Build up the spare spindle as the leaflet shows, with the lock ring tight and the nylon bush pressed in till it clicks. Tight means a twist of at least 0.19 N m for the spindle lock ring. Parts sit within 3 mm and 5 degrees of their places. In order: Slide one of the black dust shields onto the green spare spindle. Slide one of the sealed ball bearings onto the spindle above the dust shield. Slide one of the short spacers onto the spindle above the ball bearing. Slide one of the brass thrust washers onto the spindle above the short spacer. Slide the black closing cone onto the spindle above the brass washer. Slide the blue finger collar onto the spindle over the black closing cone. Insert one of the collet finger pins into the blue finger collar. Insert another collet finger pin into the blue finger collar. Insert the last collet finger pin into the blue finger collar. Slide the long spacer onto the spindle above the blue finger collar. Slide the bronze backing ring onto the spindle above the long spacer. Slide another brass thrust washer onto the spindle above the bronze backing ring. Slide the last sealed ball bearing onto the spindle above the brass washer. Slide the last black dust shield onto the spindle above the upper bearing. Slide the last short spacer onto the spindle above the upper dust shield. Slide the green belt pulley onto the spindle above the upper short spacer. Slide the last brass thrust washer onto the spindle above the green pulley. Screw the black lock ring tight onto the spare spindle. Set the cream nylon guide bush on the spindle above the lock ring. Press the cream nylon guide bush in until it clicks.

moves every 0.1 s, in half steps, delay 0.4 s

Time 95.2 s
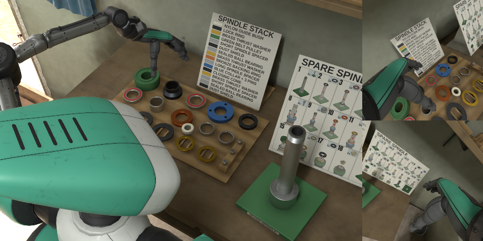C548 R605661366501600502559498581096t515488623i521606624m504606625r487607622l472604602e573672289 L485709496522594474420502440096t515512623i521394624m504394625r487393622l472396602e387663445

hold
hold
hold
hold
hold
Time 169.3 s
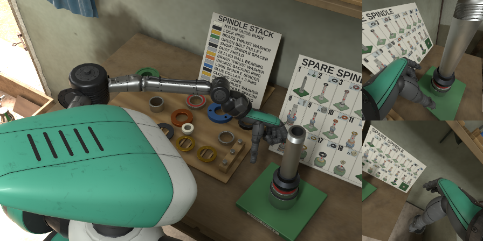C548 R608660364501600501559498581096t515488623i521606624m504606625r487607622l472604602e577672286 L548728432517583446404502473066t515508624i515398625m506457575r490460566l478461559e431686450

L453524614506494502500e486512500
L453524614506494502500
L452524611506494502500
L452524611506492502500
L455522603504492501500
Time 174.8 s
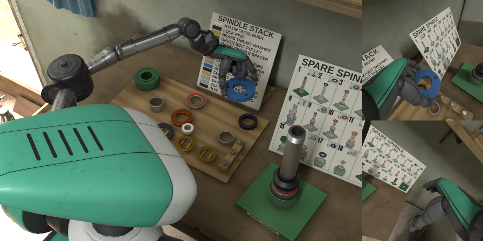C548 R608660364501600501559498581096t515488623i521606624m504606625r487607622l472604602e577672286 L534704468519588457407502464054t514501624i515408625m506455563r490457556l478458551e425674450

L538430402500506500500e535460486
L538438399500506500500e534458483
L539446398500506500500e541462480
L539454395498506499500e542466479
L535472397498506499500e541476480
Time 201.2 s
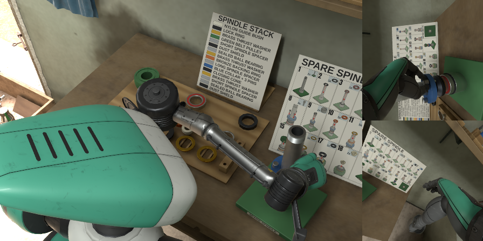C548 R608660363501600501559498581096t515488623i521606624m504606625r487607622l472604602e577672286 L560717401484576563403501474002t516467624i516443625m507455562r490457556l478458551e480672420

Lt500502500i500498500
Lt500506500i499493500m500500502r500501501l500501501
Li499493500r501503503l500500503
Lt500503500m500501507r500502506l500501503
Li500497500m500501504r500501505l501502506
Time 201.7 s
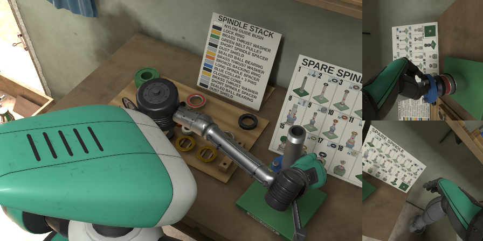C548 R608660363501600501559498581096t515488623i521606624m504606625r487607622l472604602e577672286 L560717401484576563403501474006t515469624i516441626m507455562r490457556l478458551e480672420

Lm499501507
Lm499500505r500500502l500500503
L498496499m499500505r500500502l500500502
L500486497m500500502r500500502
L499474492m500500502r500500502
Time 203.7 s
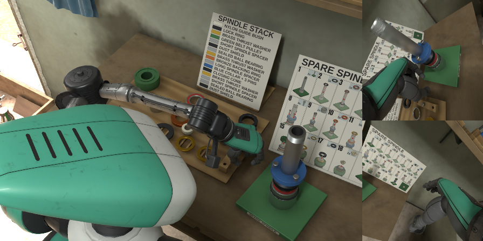C548 R608660363501600502559498581096t515488623i521606624m504606625r487607622l472604602e577672285 L531723420502599512400502502014t515474624i515432626m506457574r490460566l479461560e429687450

L494522557483500500500
L493512530
L499504509497500500500
L500500500
hold
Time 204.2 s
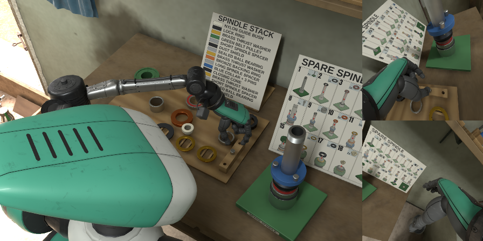C548 R608660364501600501559498581096t515488623i521606624m504606625r487607622l472604602e577672286 L527735447501599483400502505014t515474624i515432626m506457574r490460566l479461560e420694449

L498502499
L500516497
L499532494
L499546492
L499548492
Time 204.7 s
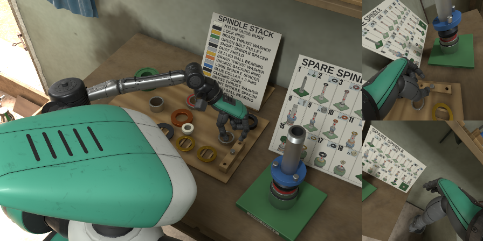C548 R608660363501600501559498581096t515488623i521606624m504606625r487607622l472604602e577672286 L527736449501598480400502505014t515474624i515432626m506457574r490460566l479461560e420695449

L499542494
L500530497
L500516497
L500506497
hold
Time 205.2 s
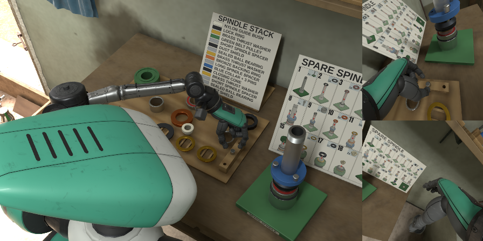C548 R608660363501600501559498581096t515488623i521606624m504606625r487607622l472604602e577672286 L527746448501598481400502505014t515474624i515432626m506457574r490460566l479461560e419699448

hold
Lt500498500i500504500
Lt500496500i500506500
L499498502i500506500
Lt499496500i500506500
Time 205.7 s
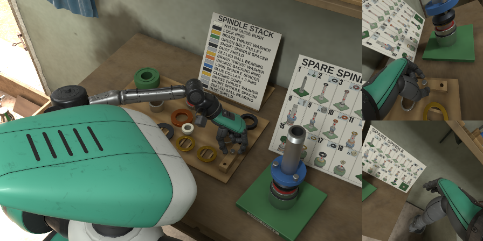C548 R608660363501600501559498581096t515488623i521606624m504606625r487607622l472604602e577672286 L527749447501598481400502505014t515474624i515432626m506457574r490460566l479461560e419700448

Lt499497500i500506500
Lt500497500i501506500
Lt500496500i500504499
Lt500496500i500501499
Lt501497499i501507498
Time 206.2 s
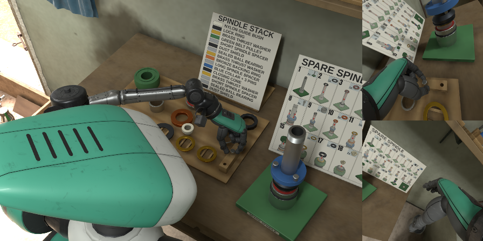C548 R608660363501600501559498581096t515488623i521606624m504606625r487607622l472604602e577672286 L526749448501598481400502505005t515469624i516440626m506457574r490460566l479461560e419700448

Lt501493498i502511497m500500497r500499498l500500498
Lt501490496i502515495r500500497
Lm500500497l501500497
Lt501489497m500500497r500500497
Li502512496m500500497r500500497l501499498
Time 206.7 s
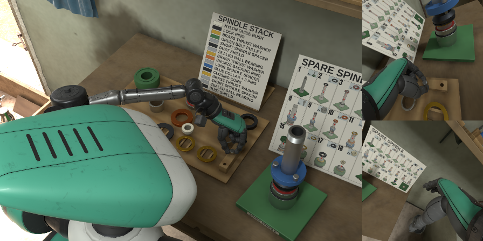C548 R608660363501600501559498581096t515488623i521606624m504606625r487607622l472604602e577672286 L526749448501598481400502505003t515467624i516442626m506456574r490460566l479461560e419700448

Lm500500497l500500498
Lm500500497r500500497l500500498
hold
Lm500500497r500499497l500499498
hold
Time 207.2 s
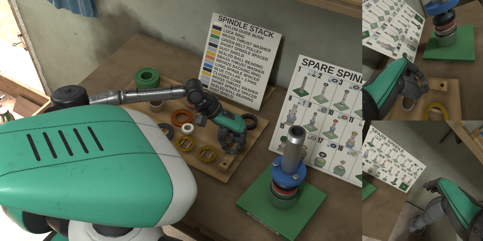C548 R608660363501600501559498581096t515488623i521606624m504606625r487607622l472604602e577672286 L527749448501598481400502505002t515467624i516443626m506456569r490460561l479460555e419700448

Lm500500497r500499498l500499498
L500496500
L500484500
L500466500m500499498r500499499l500499499e499480504
L502442497500502500500
L507422490500506500500
L521408478500514500500r499498499
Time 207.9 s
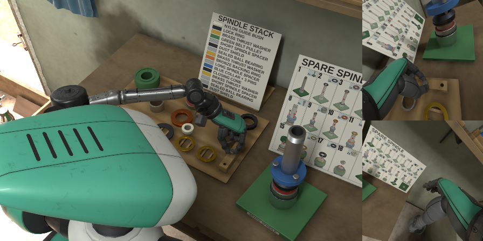C548 R608660363501600501559498581096t515488623i521606624m504606625r487607622l472604602e577672286 L527748448501598481400502505002t515467624i516443626m506456564r490459557l478459552e419700448

L533400467500520500500
L547402458502524501500
L554408452502526501500e578460497
L563416447500528500500e587462489
L568424443500530500500e597462478
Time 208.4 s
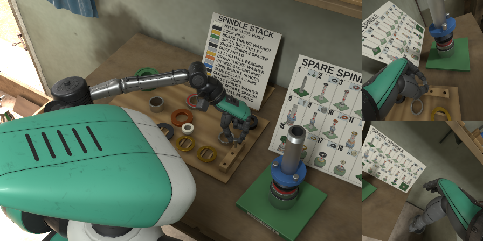C548 R608660363501600501559498581096t515488623i521606624m504606625r487607622l472604602e577672285 L529731445500598480401502512003t515467624i516443626m506455563r490457556l478458551e422694449

L575438436500532500500e608462466
L581454432500532500500
L578478435500530500500
L571496442498526499500
L553514454498520499500
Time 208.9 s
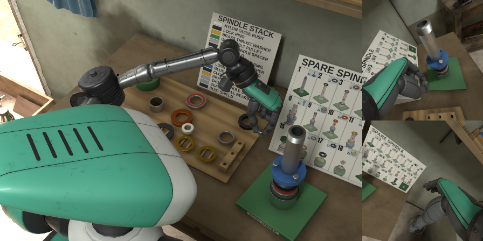C548 R608660364501600501559498581096t515488623i521606624m504606625r487607622l472604602e577672286 L547707430494598482408502539003t515467624i516443626m506455563r490457556l478458551e448683446

L533522467501512498500
L516520484501506498500
L505514496
L500508500
hold
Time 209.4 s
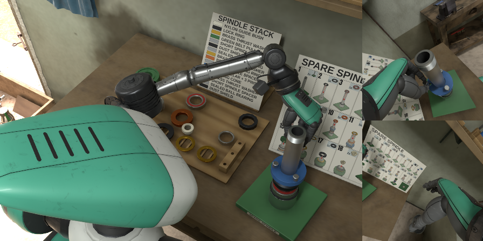C548 R609660363501600501559498581096t515488623i521606624m504606625r487607622l472604602e577672286 L563707417490598483418502557003t515467624i516443626m506455563r490457556l478458551e469680433

hold
hold
hold
L498502499
L498512499
L498520499
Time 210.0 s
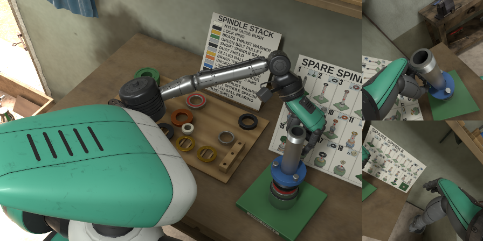C548 R608660363501600501559498581096t515488623i521606624m504606625r487607622l472604602e577672286 L563709416490598483418502558003t515467624i516443626m506455563r490457556l478458551e469681433

L499514502
L499506502
L500500500
hold
hold
hold
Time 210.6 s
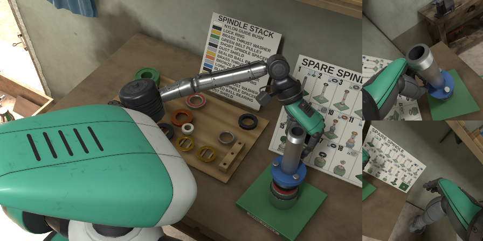C548 R608660363501600501559498581096t515488623i521606624m504606625r487607622l472604602e577672286 L563712416490598483418502558003t515467624i516443626m506455563r490457556l478458551e469683433

L500510500
L500520500
L500524500
L500516500
L498508499
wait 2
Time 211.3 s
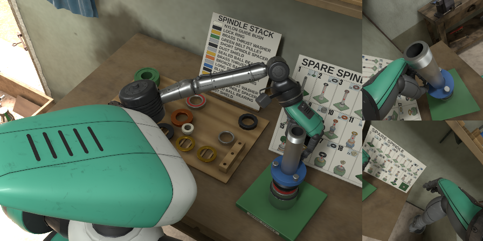C548 R608660363501600501559498581096t515488623i521606624m504606625r487607622l472604602e577672286 L563715416490598483418502558003t515467624i516443626m506455563r490457556l478458551e469685433

hold
Lt501494498i501506498
L500498500t501500500i500501500
Lt500501500i500499500
Lt500501500i500498500
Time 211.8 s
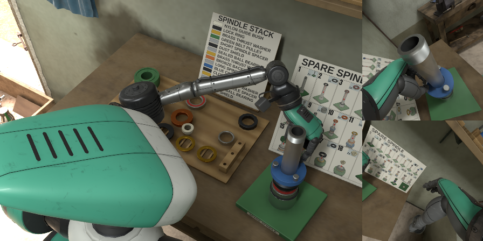C548 R608660363501600501559498581096t515488623i521606624m504606625r487607622l472604602e577672286 L563717416490598483418502558003t515467624i516443626m506455563r490457556l478458551e468686433

Lt500502500i500498500
Lt500503500i500497500
Lt500508500i499490500m500501504r500502504l501502502
Lt500512500i499486499l500501503
Lt500516500i499483499m500501508r500502507l501502505
Lt500516500i500483500m500500505r500500504l500501504
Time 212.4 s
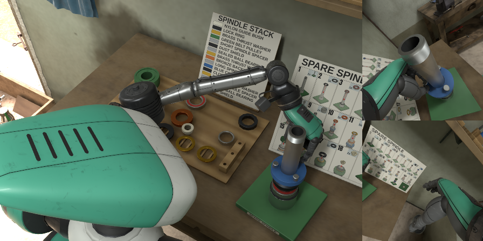C548 R608660363501600501559498581096t515488623i521606624m504606625r487607622l472604602e577672286 L563717416490598483418502558007t515470624i516441626m506455562r490457556l478458551e469686433

Lt500510500i500489500m500500506r500500504
Lt500504500m500500504l500500502
Lr500500502
Lr500500502l501500502
Lm500500501
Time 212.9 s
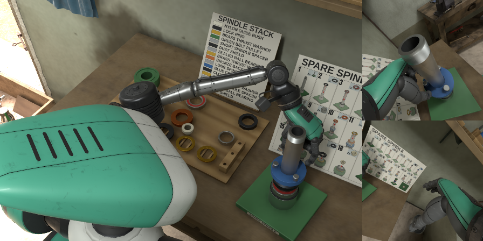C548 R608660363501600501559498581096t515488623i521606624m504606625r487607622l472604602e577672286 L563717416490598483418502558036t515489625i515419626m506456570r490459562l478460556e469686433

Lr500501501
Lr500501501
L500498500
L502490501
L502478504e504480498
L500476517500496500500
L494482540500488500500
L479496564499480502500
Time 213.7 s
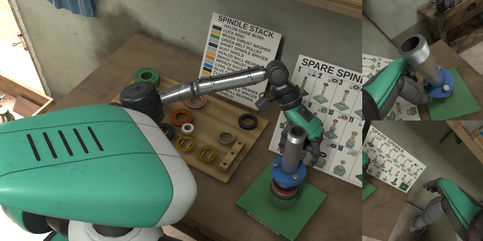C548 R608660363501600501559498581096t515488623i521606624m504606625r487607622l472604602e577672286 L563717416490598483418502558039t515491625i515417625m506456574r490460566l479461559e469685433

L459506581499476502500
L441518593496474502500
L427524598492472504500e416520548
L419524599489472505500e413518543
L414526596489472505500e413520536
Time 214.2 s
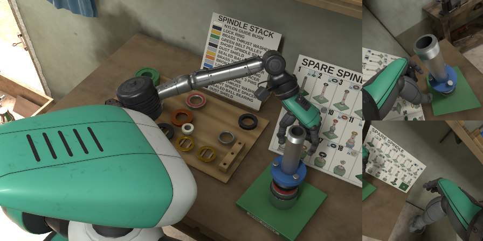C548 R608660363501600502559498581096t515488623i521606624m504606625r487607622l472604602e577672286 L561713425491598482413502549039t515491625i515417625m506456574r490460566l479461559e463683438

L412526595488474503500e414520527
L409528592488474503500
L406526590488474503500
L405526587488476503500
L404526586486476502500
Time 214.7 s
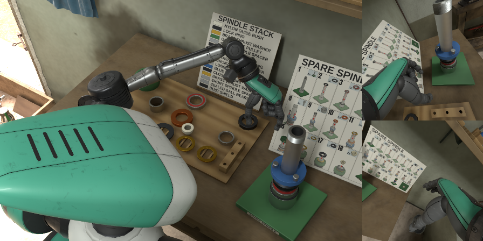C548 R608660364501600502559498581096t515488623i521606624m504606625r487607622l472604602e577672286 L541719450494596473404502526039t515491625i515417625m506456574r490460566l479461559e441689448

L402526585487474501500e427508502
L399526583487474501500e430504499
L397526581487476501500e439504496
L397526579487476501500e446506493
L395524577488474499500e450504494
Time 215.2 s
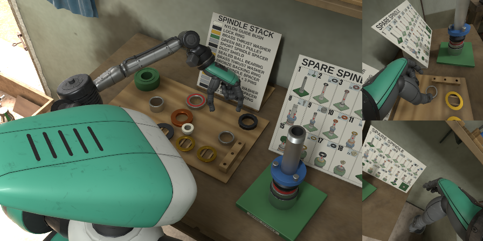C548 R608660363501600502559498581096t515488623i521606624m504606625r487607622l472604602e577672286 L517726472500592461400502504039t515491625i515417625m506456574r490460566l479461559e421693450

L394524576487472498500e456504493
L392524575487472498500
L398526570487474498500
L407522564490474497500
L426520552492476497500
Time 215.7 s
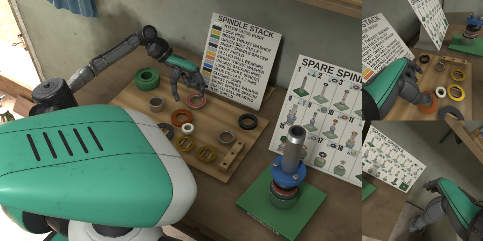C548 R608660363501600502559498581096t515488623i521606624m504606625r487607622l472604602e577672286 L490732492511587452402502481039t515491625i515417625m506456574r490460566l479461559e407694448

L444516541496478499500
L467512526497486500500
L486504512500492500500
L498500503
hold
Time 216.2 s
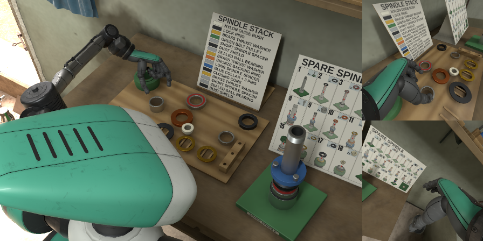C548 R608660364501600501559498581096t515488623i521606624m504606625r487607622l472604602e577672286 L467738507526582448409502458039t515491625i515417625m506456574r490460566l479461559e402696447

hold
L505516489
L510534480
L511548474
L513548475e486512492
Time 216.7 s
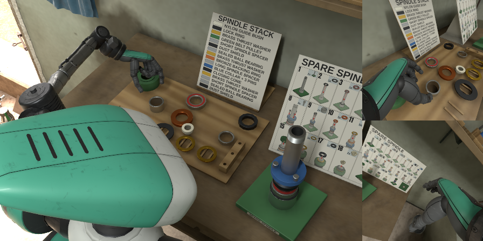C548 R608660363501600501559498581096t515488623i521606624m504606625r487607622l472604602e577672286 L464739510528581449411502454039t515491625i515417625m506456574r490460566l479461559e402696447

L511542478
L506530485
L503518492
hold
L501500498
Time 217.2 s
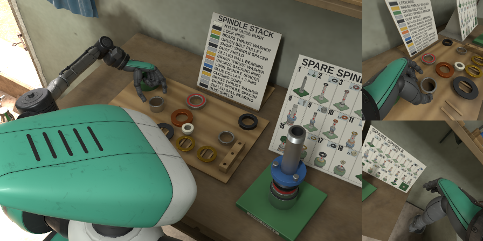C548 R608660363501600501559498581096t515488623i521606624m504606625r487607622l472604602e577672286 L467748505528582449411502454039t515491625i515417625m506456574r490460566l479461559e398699444

hold
hold
Lt500498500i500503500
Lt500493500i500508500
Lt500489500i500512500
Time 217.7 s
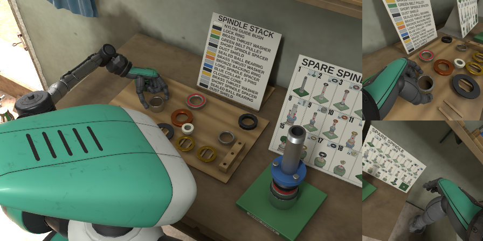C548 R608660363501600501559498581096t515488623i521606624m504606625r487607622l472604602e577672285 L468752503528582449411502454039t515491625i515417625m506456574r490460566l479461559e398700444

Lt500490500i500505500
Lt500501500i500501500
Lt501497499i501507499m500500499r500500499
Lt501492498i502513498m500500497r500500497l500500498
Lt501486498i502515497
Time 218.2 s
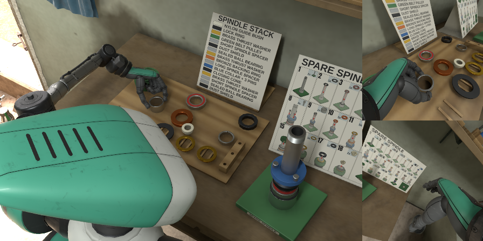C548 R608660363501600501559498581096t515488623i521606624m504606625r487607622l472604602e577672285 L468752503528582449411502454030t515484625i515423626m506456574r490460566l479461559e398700444

Lm500500497r500500497l501500497
Lt501484498i501515498m500500497r500500497
Lm500500497l501499498
Lm500500497r500500497l500500498
L500496500i501515497m500500497l500500498
L500484500m500500497r500499497l500500498
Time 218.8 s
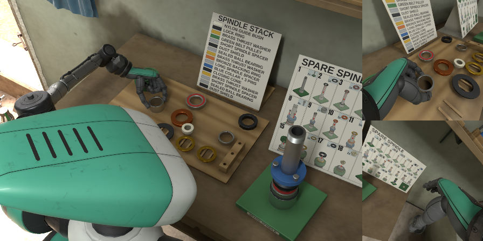C548 R608660363501600501559498581096t515488623i521606624m504606625r487607622l472604602e577672285 L468752503528582449411502454029t515485624i516426625m506456571r490460563l479460556e398700444

L504464498
L515442489m500500497r500499498l500499498
L531426478500502500500
L551416463500504500500m500499498r500499498
L565412451500506500500
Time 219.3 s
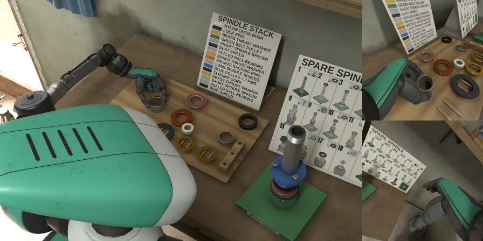C548 R608660364501600501559498581096t515488623i521606624m504606625r487607622l472604602e577672285 L468750503528582449411502454029t515485624i514426626m506456566r490460559l479460553e397699444

L572412444500508500500e501474506
L576416439498508499500r500498499l500499499e510476510
L577422434498508499500
L578424433500508500500
L576424432500508500500
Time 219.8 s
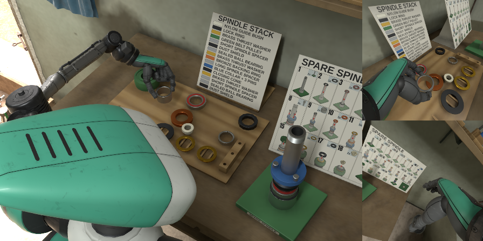C548 R608660363501600501559498581096t515488623i521606624m504606625r487607622l472604602e577672285 L477733497527582449410502456029t515485624i514426626m506455563r490458557l478459552e394695444

L575426430500508500500
L574430428498508499500
L576430424498508499500e545478513
L575432423500508500500e552474513
L574432420501508498500e552474510
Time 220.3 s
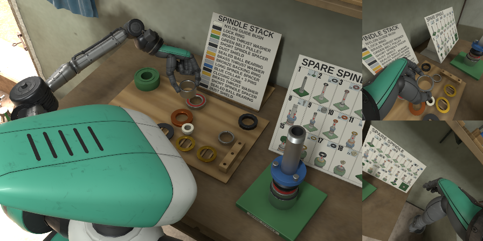C548 R608660363501600501559498581096t515488623i521606624m504606625r487607622l472604602e577672286 L499711479522582447407501463029t515485624i514426626m506455563r490457556l478458551e401689447

L573436419501508498500
L574438418500508500500
L572440416500508500500
L573442415498508499500
L572444414498508499500e571466494
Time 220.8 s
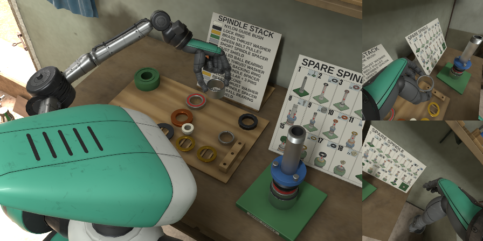C548 R608660363501600501559498581096t515488623i521606624m504606625r487607622l472604602e577672286 L519694459519581445405502470029t515485624i514426626m506455563r490457556l478458551e414684450

L570448410500508500500e574462489
L569452407501508498500e575464485
L570460405501508498500e577468479
L566474412500508500500e569474476
L558486419498506499500
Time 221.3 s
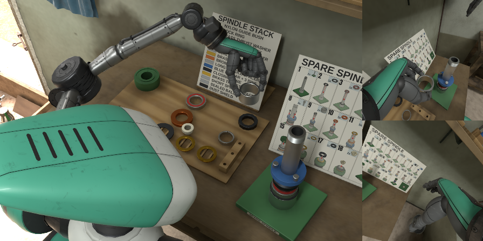C548 R608660364501600501559498581096t515488623i521606624m504606625r487607622l472604602e577672286 L538679438515581444403502477029t515485624i514426626m506455563r490457556l478458551e433676450

L544504435498504499500
L531512453
L516516477
L503514492
L497508500
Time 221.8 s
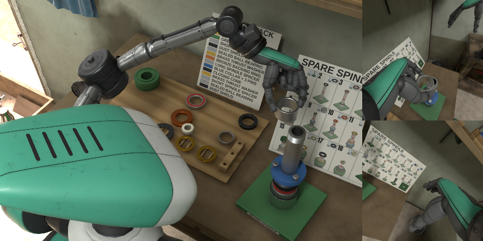C548 R608660363501600501559498581096t515488623i521606624m504606625r487607622l472604602e577672285 L555672415511581443401502484029t515485624i514426626m506455563r490457556l478458551e450670444

hold
L500500500
hold
hold
hold
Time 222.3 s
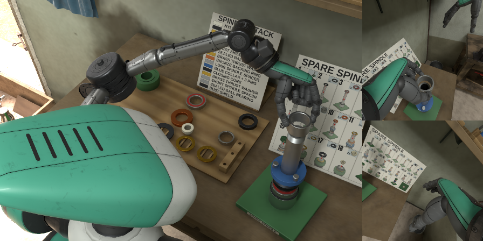C548 R608660363501600501559498581096t515488623i521606624m504606625r487607622l472604602e577672285 L558675411511581443401502484029t515485624i514426626m506455563r490457556l478458551e451672444

L499506502
L499516502
L497528500
L498534499
L500540500
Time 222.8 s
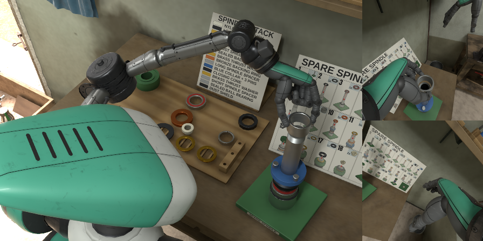C548 R608660363501600501559498581096t515488623i521606624m504606625r487607622l472604602e577672285 L558676411511581443401502484029t515485624i514426626m506455563r490457556l478458551e451672444

L500542500
L500550500500502500500e491520506
L498560499500504500500
L500578500500506500500
L500588500500506500500
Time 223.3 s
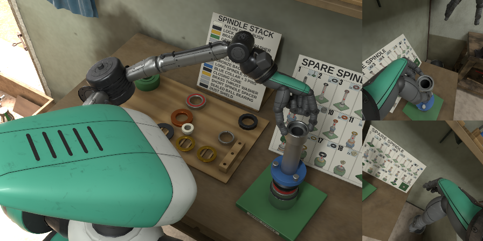C548 R608660363501600501559498581096t515488623i521606624m504606625r487607622l472604602e577672285 L558685411511581443401502484029t515485624i514426626m506455563r490457556l478458551e450677445

L500588500500506500500
L498574499500504500500
L498552499e496520499
L500530500500502500500
L499512502
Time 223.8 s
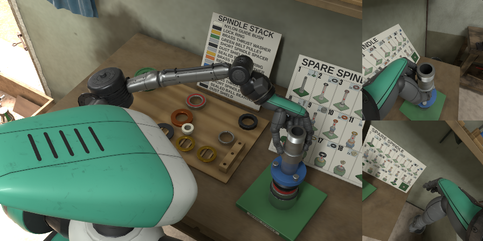C548 R608660363501600501559498581096t515488623i521606624m504606625r487607622l472604602e577673286 L558703411508581442401502488029t515485624i514426626m506455563r490457556l478458551e448685446

hold
hold
hold
L498498499t500492499i501508499
Lt499500500i500501500
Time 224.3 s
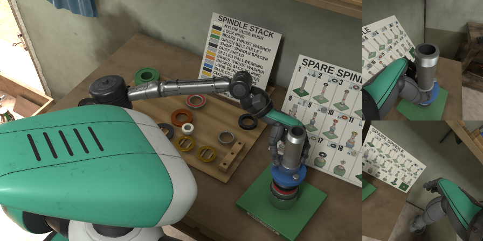C548 R608660363501600501559498581096t515488623i521606624m504606625r487607622l472604602e577672286 L558713411507581442400502490029t515485624i514426626m506455563r490457556l478458551e447690445

Lt500501500i500499500
Lt501502500i500499500
Lt501502500i500498500
Lt500503500i500498500
Lt500507500i500490500m500501504r500502504l500501503
Lt500512500i500486500m500501507
Lt501513500i501485500m500502507r500502507l501502506
Lt501508500m500500506r500500504l501501503
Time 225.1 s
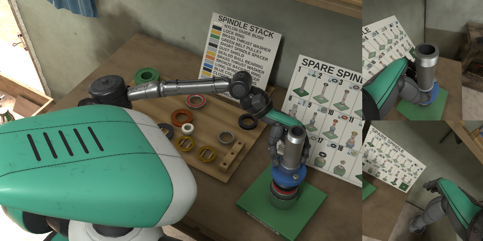C548 R608660363501600501559498581096t515488623i521606624m504606625r487607622l472604602e577672286 L558713411507581442400502490034t514488624i514422626m506455563r490457556l478458551e447690445

Lm500500504r500500504l500500503
Lm500499503l500500502
Lr499500502
L500498500m500500501r500500502
Ll500500501
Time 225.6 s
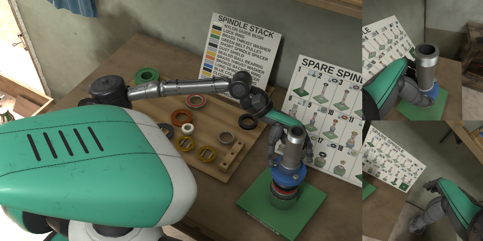C548 R608660363501600501559498581096t515488623i521606624m504606625r487607622l472604602e577672286 L558713411507581442400502490055t515502624i515405626m506457572r490459563l478460556e447690445

Lr500501501
L495498514r500501501
L489498536
L476498564l501501501
L459498584500498500500
L443500597503494500500e441500517
L431506603504492501500e431498517
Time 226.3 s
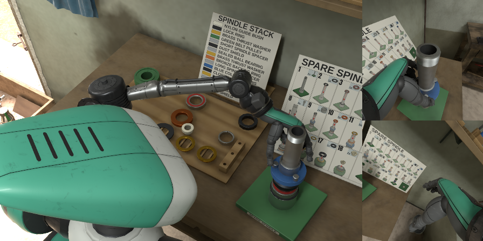C548 R608660363501600502559498581096t515488623i521606624m504606625r487607622l472604602e577672286 L557713414507581442400502490056t515502624i515405626m506457574r490460566l478460559e446691446

L424512603506492502500e426500514
L421520601506492502500e427506509
L417524598509492501500e429506506
L417530595509494501500e430504502
L416534593509494501500
